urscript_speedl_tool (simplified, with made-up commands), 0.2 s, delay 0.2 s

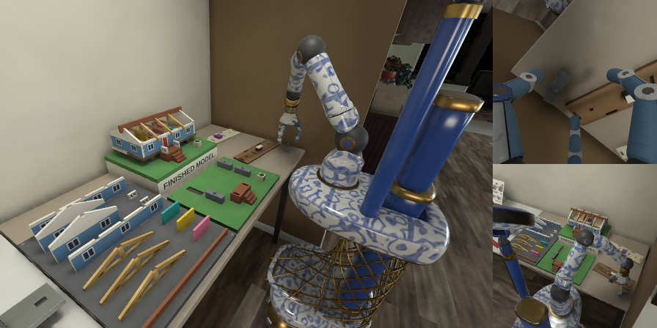R 249 490 1117, 0 100 -2, -99 0 16, 100, tips 0 -58 147, 51 29 147, -50 29 147. Base. Camera 558, 3 51 86, 100 -7 0

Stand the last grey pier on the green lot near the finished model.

speedl(in_tool([-0.033, -0.018, 0.015, 0.01, -0.01, 0.03]), a=5)
rq_move(74)
set_thumb([0.000, 0.000, 0.000])
set_index([0.000, 0.000, 0.000])
set_middle([0.000, 0.000, 0.000])
set_base([0.000, 0.000, 0.00])
